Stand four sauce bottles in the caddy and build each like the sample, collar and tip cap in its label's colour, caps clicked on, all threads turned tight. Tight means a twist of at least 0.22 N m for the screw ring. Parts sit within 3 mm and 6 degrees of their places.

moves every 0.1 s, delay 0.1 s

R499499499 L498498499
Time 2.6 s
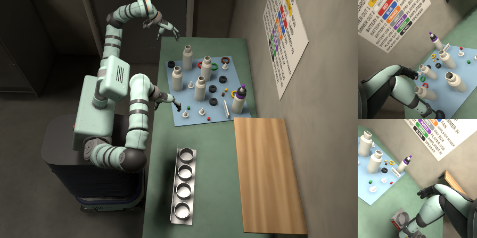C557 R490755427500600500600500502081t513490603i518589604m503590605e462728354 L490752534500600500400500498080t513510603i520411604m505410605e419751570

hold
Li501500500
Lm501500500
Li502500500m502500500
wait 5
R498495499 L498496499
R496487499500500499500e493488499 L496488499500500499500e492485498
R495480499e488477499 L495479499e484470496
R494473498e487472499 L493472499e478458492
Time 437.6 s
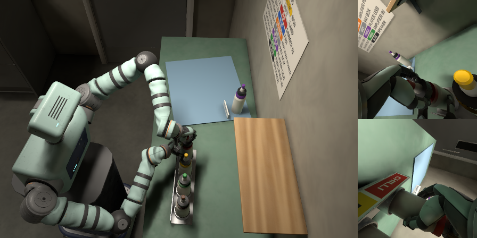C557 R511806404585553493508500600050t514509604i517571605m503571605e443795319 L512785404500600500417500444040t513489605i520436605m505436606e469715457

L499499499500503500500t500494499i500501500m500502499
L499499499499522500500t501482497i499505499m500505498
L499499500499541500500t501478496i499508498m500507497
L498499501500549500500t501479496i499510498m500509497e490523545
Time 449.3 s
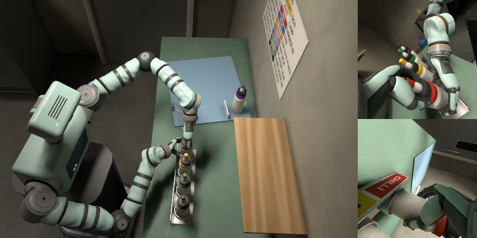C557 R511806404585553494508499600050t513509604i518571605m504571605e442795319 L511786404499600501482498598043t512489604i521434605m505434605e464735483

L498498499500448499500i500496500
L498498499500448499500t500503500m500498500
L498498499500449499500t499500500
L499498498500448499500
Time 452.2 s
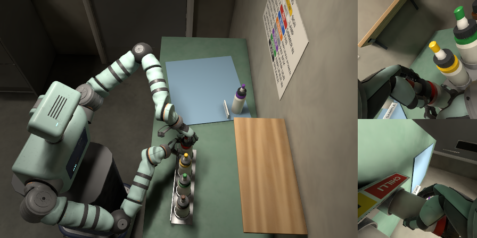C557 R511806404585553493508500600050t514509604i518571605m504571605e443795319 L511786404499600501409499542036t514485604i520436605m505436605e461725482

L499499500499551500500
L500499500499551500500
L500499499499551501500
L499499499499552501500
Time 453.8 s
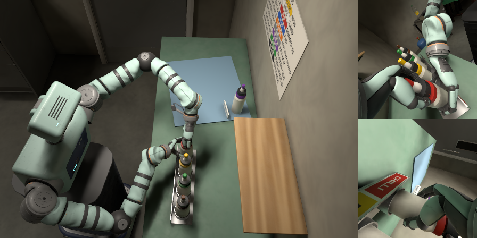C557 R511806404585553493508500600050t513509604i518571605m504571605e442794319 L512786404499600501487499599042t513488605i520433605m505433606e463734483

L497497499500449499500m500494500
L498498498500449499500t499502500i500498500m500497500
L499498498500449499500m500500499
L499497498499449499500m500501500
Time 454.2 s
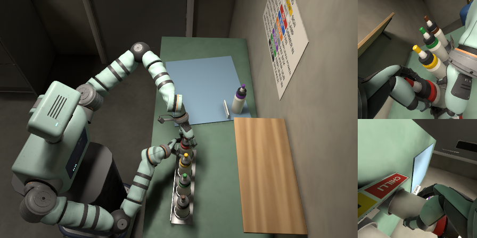C557 R511806404585553493508500600050t513509604i518571605m504571605e442795319 L511786404498600501421498562050t513492605i520429605m505428606e461724481

L499497498500449498500m500501500
L499497499501448499500e515479459
L499497499501448499500
L499498498501448499500
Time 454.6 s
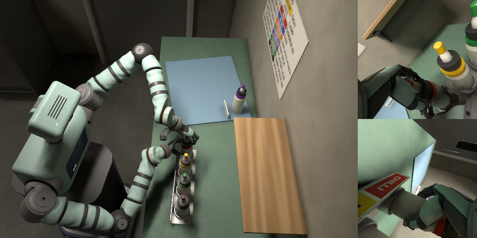C557 R511806404585553493508500600050t514509604i518571605m504571605e442794319 L511786404498600499401498488050t513492605i520429605m505430605e466716466

L499498498502452499500
L499497499502471499500
L498497500501490499500
hold
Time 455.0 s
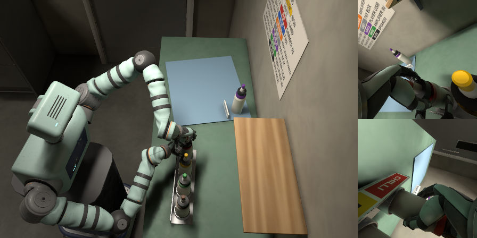C557 R511806404585553494508499600050t514509604i518571605m504571605e442794319 L512786404500600500422500437050t513492605i520429605m505430605e467710453

hold
hold
hold
L500499499
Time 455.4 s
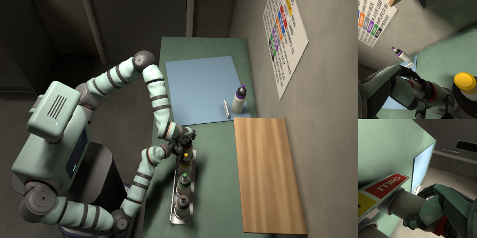C557 R511806404585553493508500600050t514509604i518571605m504571605e442794319 L511786404500600500422500437050t513492605i520429605m505430605e467710452

hold
hold
hold
Lt500495500i500505500m500505500
L498498499
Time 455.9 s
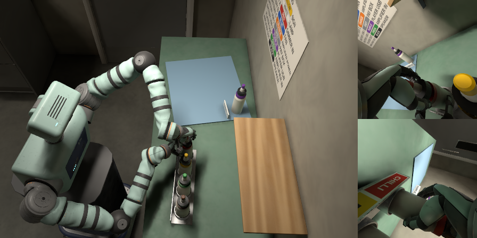C557 R511806404585553493508500600050t514509604i518571605m504571605e442794319 L512786404500600500422500437049t513492605i520429605m505430605e468711452

Li500505500m500505500
Lt500496500i500505500m500505500
Lt500501500i500505500m500505500
L499498500500502500500t500495499i500503499m500503499
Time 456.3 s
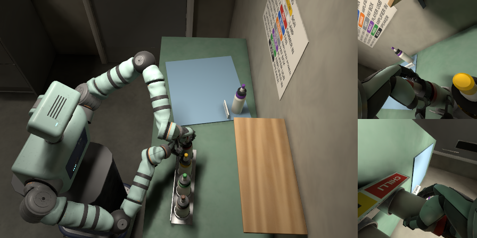C557 R511806404585553493508500600050t514509604i518571605m504571605e442794319 L512786404500600500422500437040t513488605i520436606m505436606e468710452

L499498499500515500500t501479496i499509498m500508497
L499499499500529500500t503465490i498515497m500514495
L499498501500535500500t503463487i498517496m500517494
L499498501499536500500t503463486i498520495m500519494
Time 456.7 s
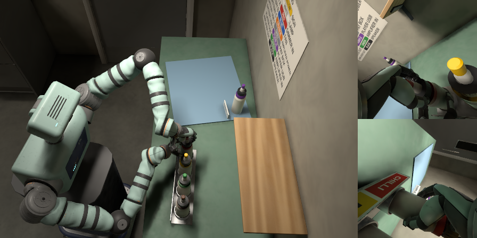C557 R511806404585553494508499600050t514509604i518571605m504571605e442794319 L512786404499600501405500469036t513485604i520436605m505436605e467715463

L499498500499537500500e492516533
L498498499500534499500m499519493
L498498499500521499500
hold
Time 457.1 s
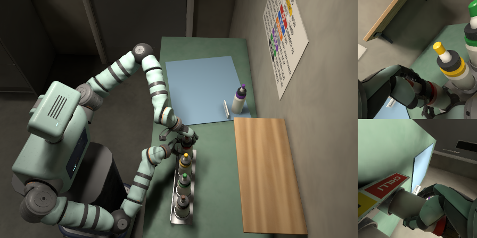C557 R511806404585553493508500600050t514509604i518571605m504571605e442794319 L511786404500600501401500515035t513485604i521436605m504436605e464720475

hold
hold
L499498499499507500500
L500498499499515500500
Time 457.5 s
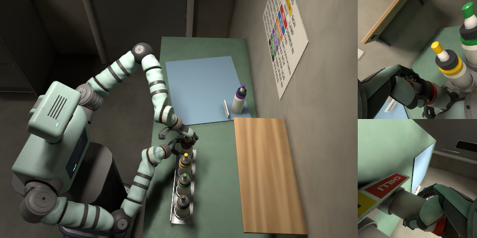C557 R511806404585553493508499600050t514509604i518571605m504571605e442794319 L512786404500600500403500523035t513485604i521436605m504437605e463721476

L500498500499518500500
L499498500499517500500
L499497499500517500500
L499497499500517500500
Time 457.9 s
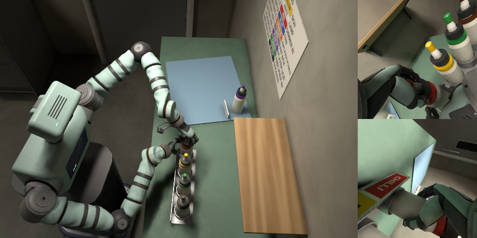C557 R511806404585553493508500600050t514509604i518571605m504571605e442794319 L512786404499600500412500548035t513485605i521436605m504437605e461724481

L499498499500512500500
L499498499500508499500
L498497499499506499500
L498498499500506500500
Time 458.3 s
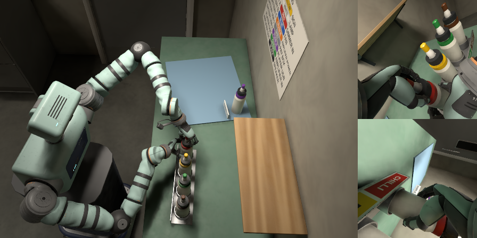C557 R511806404585553493508500600050t514509604i518571605m504571605e442794319 L512786404500600499419500558035t515485605i521436605m504437605e460725483

L499498499500506500500
R499499499500499500500 L499498499500506500500
L499498499500506500500t499463486m501518494
L499498499500506500500
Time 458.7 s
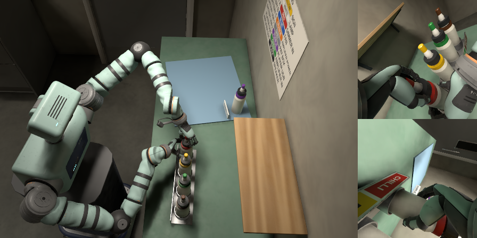C557 R511806404585553493508500600050t514509604i517571605m503571605e442794319 L512786404499600500424500565035t516485605i520436605m504437605e460726483

L498498499500507500500
Rt501536490 L498498499499507499500
L499498499499506499500t497463485i497521494
L499498499500506500500
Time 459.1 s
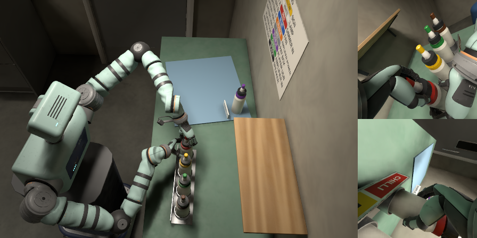C557 R511806404585553493508500600050t514509604i517571605m503571605e442794319 L512786404500600499429501571036t516485605i520436605m505437605e460727484

L499498499500507500500
R499498499500500500500 L498498499500498500500
L498498499
Lt496463485
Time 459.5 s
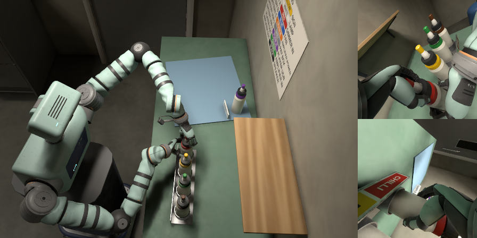C557 R511806404584553492509500600050t514509604i517571605m503571605e442794319 L512786404500600499429500570036t515485605i519436605m505437605e460727484

hold
hold
L498498500500506499500
L498498499501511499500
L498498499501509500500
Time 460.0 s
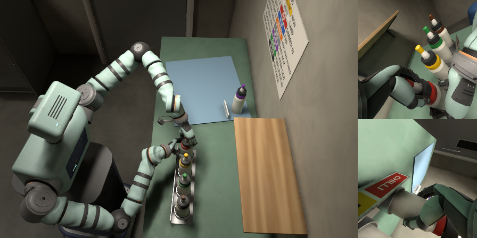C557 R511806404584553492509500600050t514509604i517571605m503571605e442794320 L512786404500600500434500575036t515485605i519436605m505437605e460728484

Lt496463486i499521495
hold
hold
Rt500536490
Lt494463485i499521494
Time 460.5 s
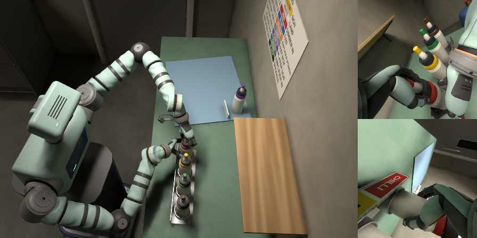C557 R511806404584553492510500600050t514509604i517571605m503571605e442794320 L512786404500600500436500577036t515485605i519436606m505437605e460728484

hold
hold
Rt499519497i500487499m500492498 Lt496480495i500511498m500510497
Rt500499500i500499500m500499500 Lt501500500i499500500m500501500
Ri500501500m500501500 Lt500501500i500499500m500499500
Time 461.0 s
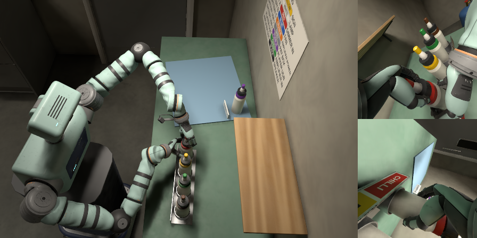C557 R511806404584553492510500600051t514509604i517572605m503572605e442794320 L512786404500600500436500577037t515486605i520436606m505437605e460728484

Rt500499500i500502500m500502500 L498498500t499501500i500498500m500498500
Rt500499500i500502500m500502500 Lt499501500i500498500m500498500
Rt500498500i500502500m500503500 Lt499502500i500497500m500497500
Rt500491500i500508500m500508500 Lt498508500i500492500m500492500
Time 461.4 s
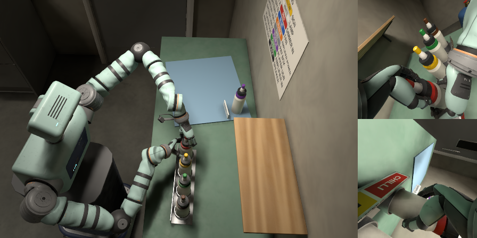C557 R511806404584553493509500600056t514506604i518574605m503574605e442794319 L512786404500600500437500578042t516488605i519433606m505434606e460728485

Rt499488500i500513500m500513500 Lt498511500i500488500m501488500
Ri500509500m500509500 Lt498509500i500492500
Rt499496500i500503500m500503500 Lt499504500i501497500m501496500
Ri500498500
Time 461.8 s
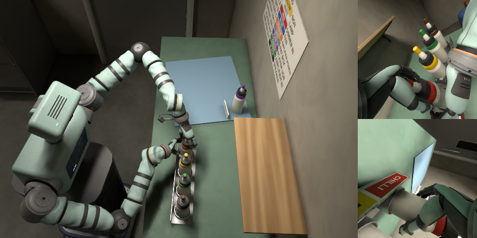C557 R511806404584553493508500600079t513494604i518586605m503585606e443794319 L512786404500600500437500578063t514498605i519423606m505423606e460728485

hold
Ri500499500 Lt499499500
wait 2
L498498499
R493498500 L498492499
